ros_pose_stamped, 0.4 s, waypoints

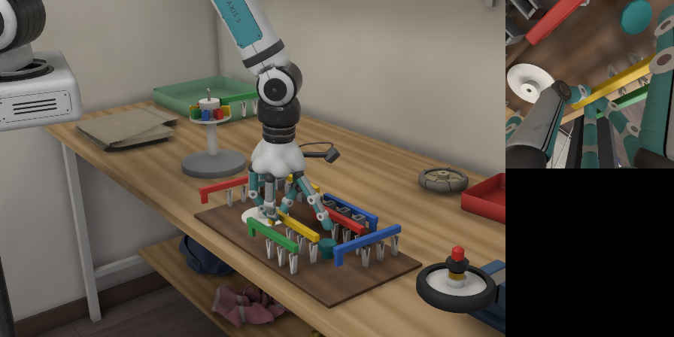R 485 -237 859, -3 7 -100, -97 -23 1, 8, tips 0 -11 146, 106 -34 135, 6 11 146, -7 10 145, -107 -35 134. Base. Camera 73 -1281 1387, 31 88 -36, 94 -35 -5
pose: {position: {x: 0.4850, y: -0.2367, z: 0.8590}, orientation: {x: -0.785, y: 0.619, z: 0.031, w: 0.017}}
gripper: {position: 0.0081}
thumb: {thumb_x: 0.0000, thumb_y: -0.0115, thumb_z: 0.1460}
index: {index_x: 0.1060, index_y: -0.0345, index_z: 0.1350}
middle: {middle_x: 0.0064, middle_y: 0.0106, middle_z: 0.1461}
ring: {ring_x: -0.0066, ring_y: 0.0104, ring_z: 0.1454}
little: {little_x: -0.1069, little_y: -0.0346, little_z: 0.1341}
base: {forward: 0.0000, left: 0.0000, turn_left: 0.000}

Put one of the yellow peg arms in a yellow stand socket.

pose: {position: {x: 0.4681, y: -0.1538, z: 0.9171}, orientation: {x: -0.819, y: 0.573, z: 0.032, w: 0.015}}
gripper: {position: 0.0000}
thumb: {thumb_x: 0.0000, thumb_y: 0.0113, thumb_z: 0.1299}
index: {index_x: 0.1003, index_y: -0.0325, index_z: 0.1395}
middle: {middle_x: -0.0036, middle_y: -0.0085, middle_z: 0.1330}
ring: {ring_x: 0.0033, ring_y: -0.0059, ring_z: 0.1328}
little: {little_x: -0.0975, little_y: -0.0315, little_z: 0.1410}
